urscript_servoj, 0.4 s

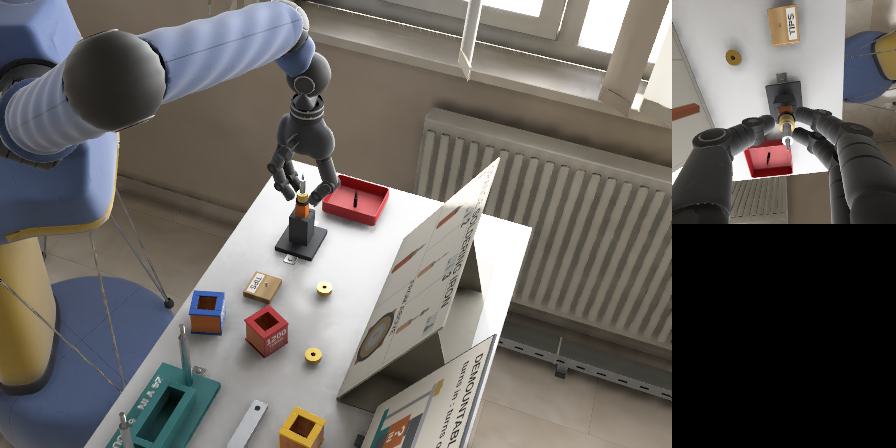R joints -27 134 40 131 -67 31 22, 560 -308 139, -1 -1 -100, -77 64 0, 24, tips 0 -24 176, 15 23 178, -15 22 178. Torso joints 492. Camera 409 -1487 1182, 13 71 -69, 99 -13 5
servoj([-0.4754, 2.3391, 0.7066, 2.2802, -1.1620, 0.5379, 0.3926])
rq_move(216)
set_thumb([0.000, -0.024, 0.176])
set_index([0.015, 0.023, 0.178])
set_middle([-0.015, 0.022, 0.178])
set_torso([0.492])

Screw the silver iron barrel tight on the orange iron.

servoj([-0.4619, 2.3560, 0.6838, 2.2796, -1.1366, 0.5394, -0.3856])
rq_move(215)
set_middle([-0.015, 0.023, 0.178])
